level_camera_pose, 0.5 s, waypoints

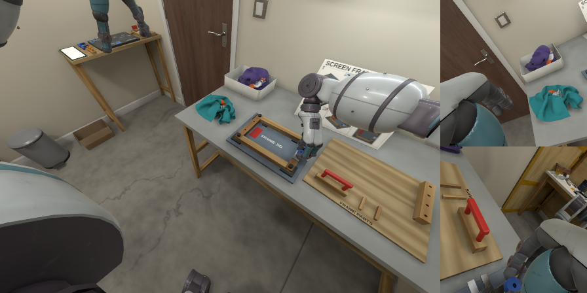R 340 517 383, 0 100 1, -11 1 -99, 16, tips 21 39 153, 34 76 154, 9 75 155. L -270 156 527, 0 100 0, -46 0 -89, 119, tips 21 13 152, 30 -130 154, 6 -130 154. Base. Camera 601, 0 78 62, 100 0 0
R585629346500600501489501401016t500500500i500500500m500500500 L433539382500600500454500411119t500500500i500500500m500500500 B500500500

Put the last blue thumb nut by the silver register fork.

R584630346500600500493500400001t501512497i499495499m500493497
